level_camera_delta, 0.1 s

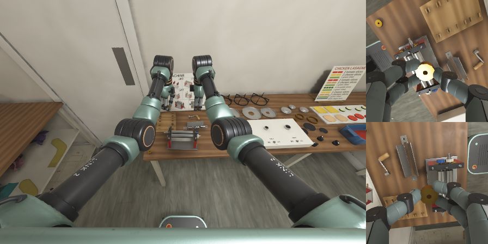R 81 473 529, 1 100 0, -5 0 -100, 15, tips 0 -16 145, 12 15 146, -12 18 147. L -79 473 529, 0 100 1, 46 -1 89, 14, tips 0 16 145, 12 -17 146, -12 -15 146. Base. Head 0 49. Camera 758, 0 76 66, 100 0 0

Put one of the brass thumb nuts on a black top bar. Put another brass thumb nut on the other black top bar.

R501501502500500500485t500517492i500489496m500483493 L501501502500500500486t500476488i500522490m500518491 B485509498 E500500
